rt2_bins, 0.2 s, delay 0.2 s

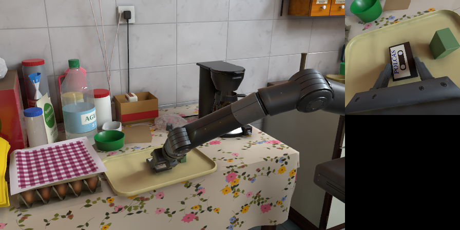R 377 728 29, 71 4 -71, 6 -100 0, 63. Camera -602 1100 605, 86 -37 -34, -40 -92 0

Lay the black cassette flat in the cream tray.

0 128 128 125 128 128 128 116
